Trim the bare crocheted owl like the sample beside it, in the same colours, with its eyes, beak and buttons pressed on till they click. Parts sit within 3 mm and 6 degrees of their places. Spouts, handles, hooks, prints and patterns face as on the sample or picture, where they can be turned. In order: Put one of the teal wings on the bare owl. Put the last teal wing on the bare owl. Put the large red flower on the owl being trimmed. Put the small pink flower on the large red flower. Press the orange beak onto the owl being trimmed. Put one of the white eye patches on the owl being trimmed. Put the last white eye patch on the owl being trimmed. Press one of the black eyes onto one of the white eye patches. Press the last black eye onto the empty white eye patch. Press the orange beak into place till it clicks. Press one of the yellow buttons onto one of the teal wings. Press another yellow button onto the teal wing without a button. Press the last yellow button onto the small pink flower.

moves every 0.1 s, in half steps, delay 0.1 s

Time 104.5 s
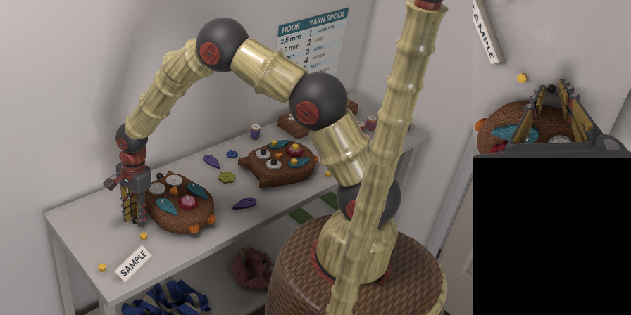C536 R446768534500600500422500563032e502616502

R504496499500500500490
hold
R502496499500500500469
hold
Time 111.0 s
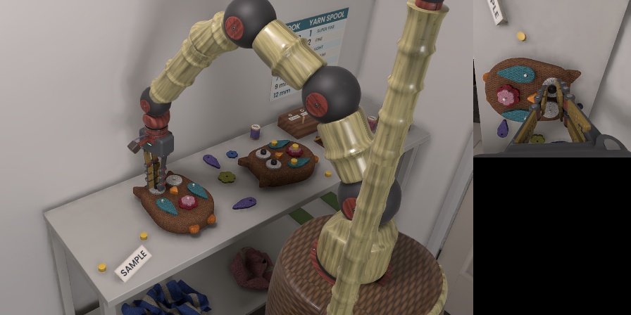C536 R459752555500600500422500563018e515606510

hold
hold
R504496499500500500510
R504494499500500500509
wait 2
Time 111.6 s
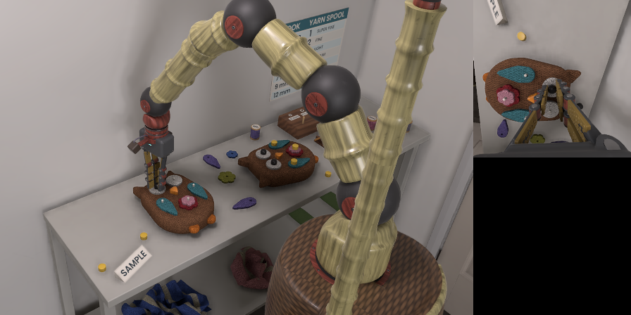C536 R459752555500600500422500563019e516605510

hold
hold
hold
hold
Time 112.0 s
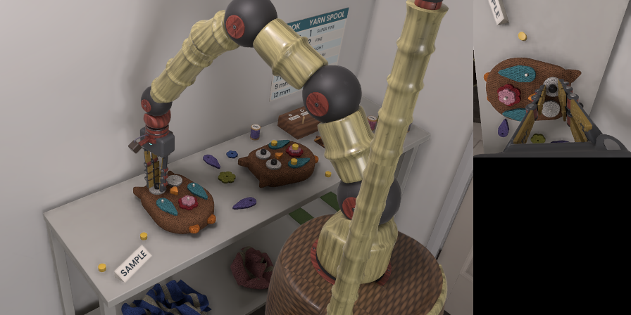C536 R460751555500600500422500563027e516605510

hold
R502488501500500500505
R502478501
R501460504500496500500
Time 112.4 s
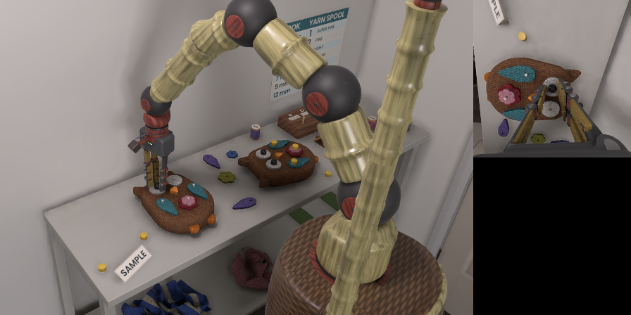C536 R459750555500600500422500563028e516604509

R501450511499492502500
R501450523503482505500
R501462532505472506500
R500474535507466504500
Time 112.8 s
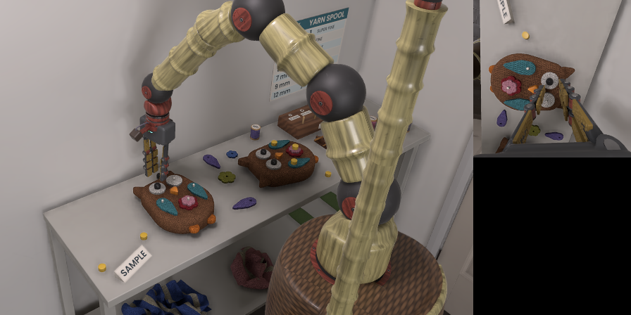C536 R459741559497600502415497553032e520600508

R499482537509464505500
R498486535508462507500
R501488534509462505500
R501492532509462505500
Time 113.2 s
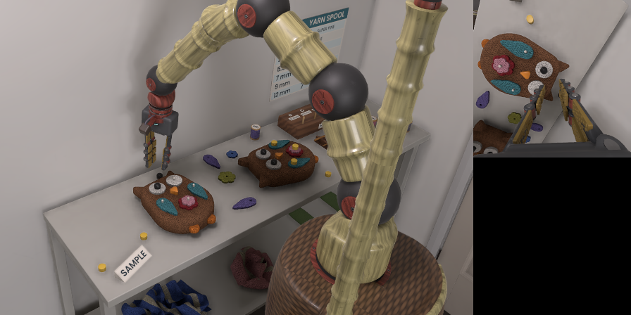C536 R459738566493600506405492529032e522599510

R501494532510464503500
R499496531508464502500
R497496530508462500500
R500498529507462498500
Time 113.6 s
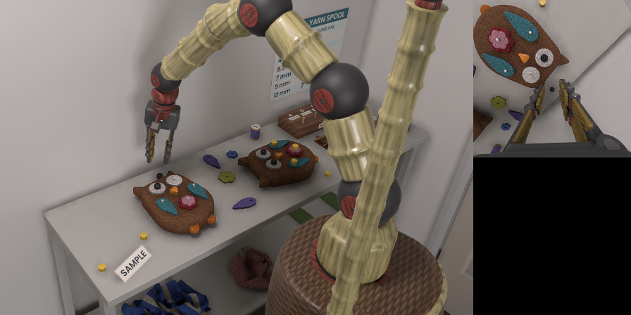C536 R458738572490599509401489503032e523600512

R502500528506462495500
R502502528502464494500
R500504529500464494500
R500508527498462493500
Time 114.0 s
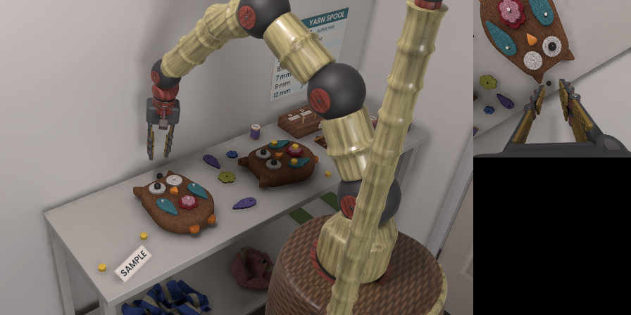C536 R458739578491599508403493476032e522603516

R500510527498462491500
R500514527498464491500
R501518525498464493500
R502524521496464493500
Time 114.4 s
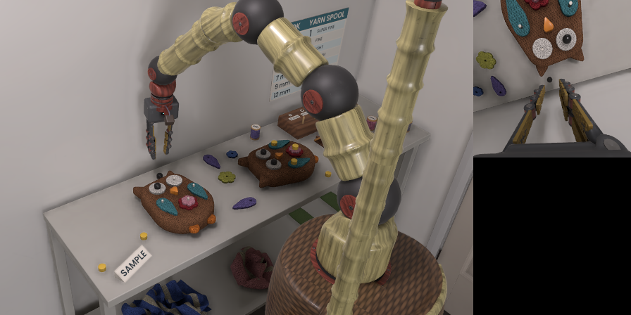C536 R458743584495600505412498452032e519609521

R501526517496464493500
R500530513495468494500
R502532509495474496500
R503532505497484497500
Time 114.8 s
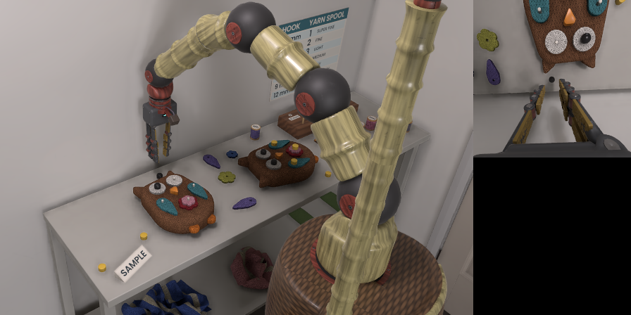C536 R457749587499600500425500433032e516617526

R501530502
R502520501
R502508501
hold
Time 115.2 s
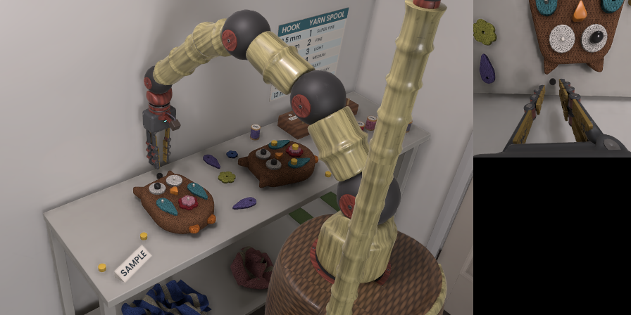C536 R457754588500600500427500431032e515621527

hold
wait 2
R501496496
R499496496
hold
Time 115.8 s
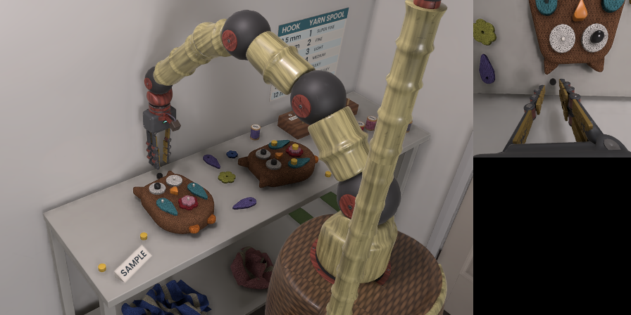C536 R457754588500600500427500431032e515621527

hold
hold
R501506498
R499518498
R499538496
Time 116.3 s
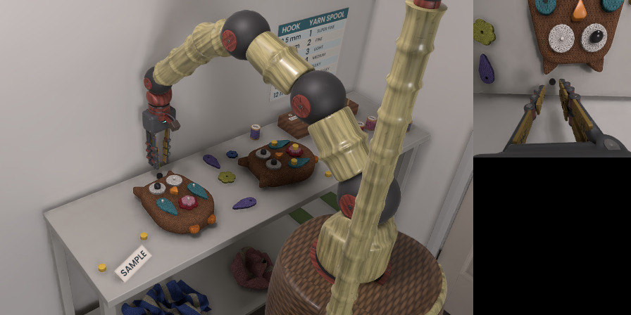C536 R457755588500600500427500431032e514622527

R501550498
R502552499
R502544499
R502526499
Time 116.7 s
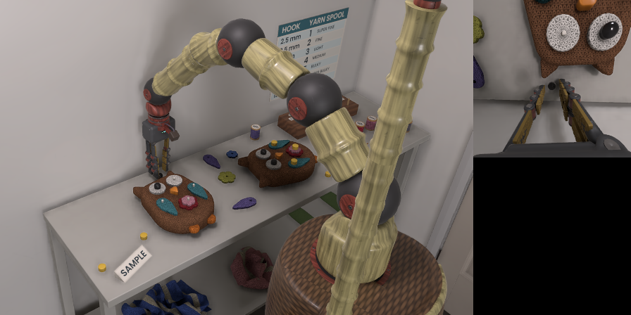C536 R457765588500600499427500431032e512629530

R502512499
R501502498
hold
hold
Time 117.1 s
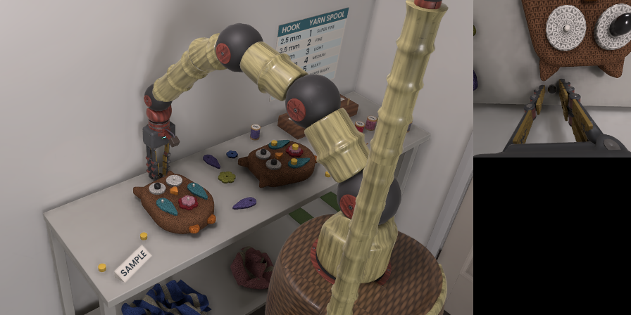C536 R457768588500600500427500431032e512630530

R501500498500500500468
R501498498
R501496498
hold
hold
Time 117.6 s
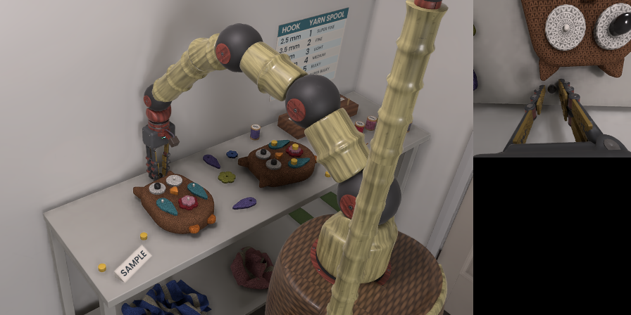C536 R457768588500600500427500431025e512630530

hold
hold
hold
R502496499
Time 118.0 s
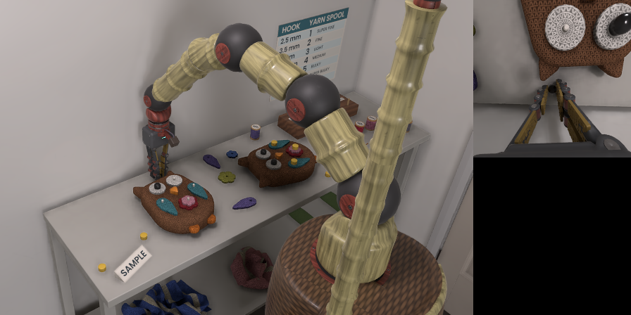C536 R457768587500600500427500431018e512630530

hold
hold
R502488499
R502478499
R501460498
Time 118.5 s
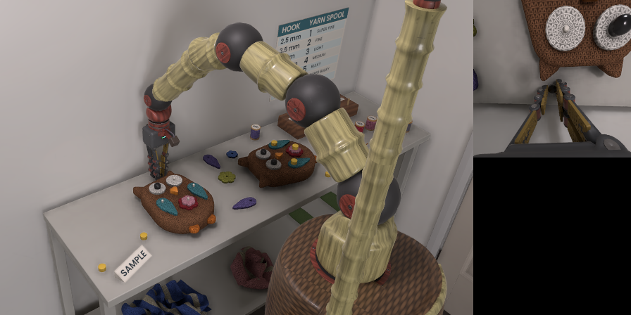C536 R457766588500600500427500431018e512628529

R501444496
R502422494
R507410490
R513406479503500503500
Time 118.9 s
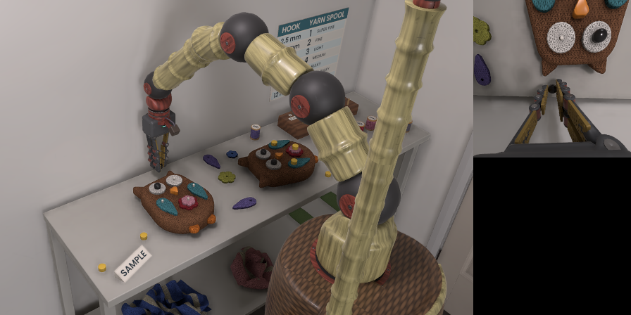C536 R457753586500600500427500431018e516619526

R520412466507500506500
R532434447507500506500
R541462431
R539488430497500497500
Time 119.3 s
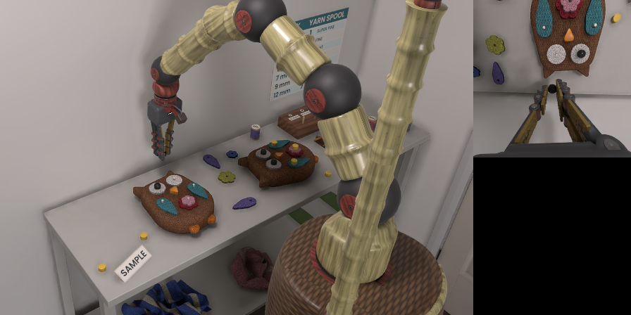C536 R463739577496600505427500431018e523603516

R534502439492500493500
R525512457492500493500
R519514472
R513510485497500497500
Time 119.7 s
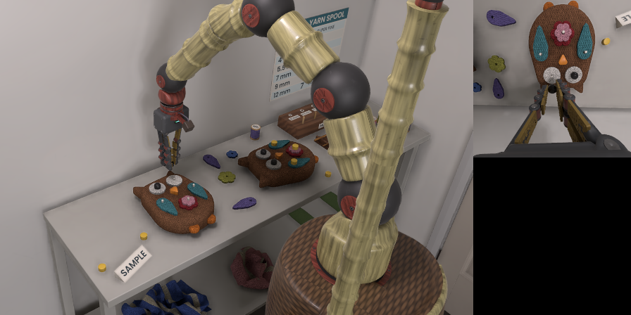C536 R468742567500600501427500431018e524601513

R506504493
hold
Re491500510
hold
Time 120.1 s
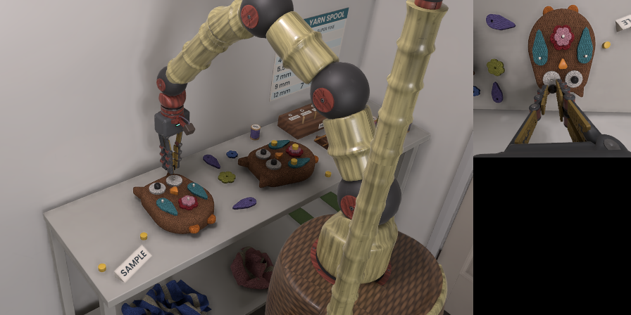C536 R469742567500600500427500431018e523601513

hold
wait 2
R505500497
R508506494
R511518491
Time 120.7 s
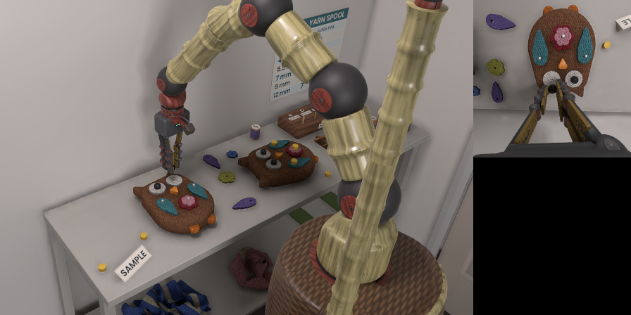C536 R469743566500600500427500431018e523601514

R511524491
R509524492
R505520497
R502516499
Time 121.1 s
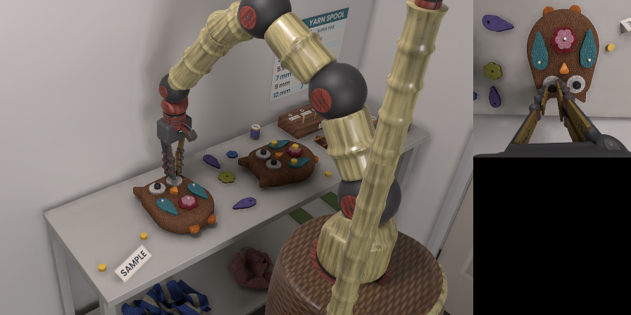C536 R471748565500600500427500431018e522603515

R502514499
R502510499
R502508499
hold
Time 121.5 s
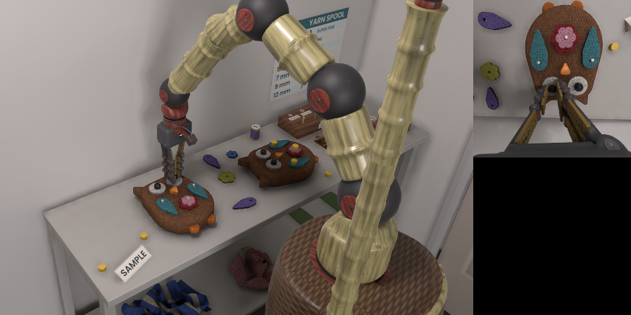C536 R471751565500600500427500431018e522604516

hold
R503498497
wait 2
R503502497
R503506497
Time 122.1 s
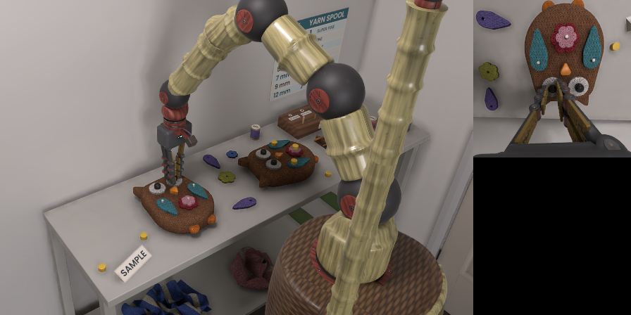C536 R471751565500600500427500431018e521604516

R503508497
R503512497
hold
hold
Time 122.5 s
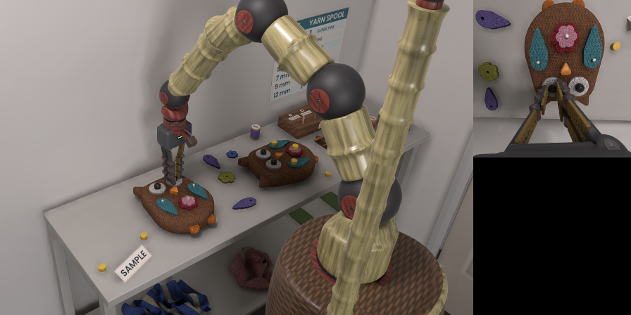C536 R471752565500600500427500431018e521605516

R503504497
R503500497
R503496497
hold
